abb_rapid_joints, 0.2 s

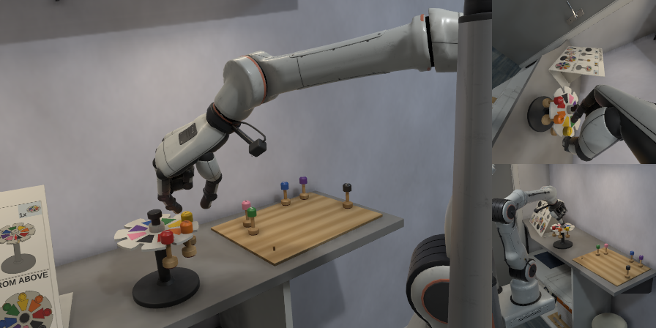R joints -31 -23 120 -7 44 -60, 472 238 190, 43 -20 -88, 40 92 -1, 20, tips 21 37 177, 21 95 178, 9 62 97, -14 58 87, -30 56 79. Torso joints 375. Base. Camera -257 548 469, 82 -51 -26, -55 -83 -10
MoveAbsJ [-30.6,-23.1,120.4,-7.2,44.3,-59.6], vmax, fine, tool0;
g_MoveTo 19.8;
Set_thumb [20.9,37.4,177.0];
Set_index [21.5,94.7,178.5];
Set_middle [9.4,62.3,96.9];
Set_ring [-14.2,58.2,86.5];
Set_little [-30.3,55.6,78.5];
Set_torso [374.9];
Set_base [0.0,0.0,0.0];

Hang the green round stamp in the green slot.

MoveAbsJ [-22.3,-23.0,119.7,0.1,46.3,-71.5], vmax, fine, tool0;
g_MoveTo 19.3;
Set_thumb [21.0,36.8,176.9];
Set_index [21.4,94.3,178.4];
Set_middle [8.4,62.3,103.9];
Set_ring [-14.2,57.2,93.5];
Set_little [-30.3,55.6,83.5];
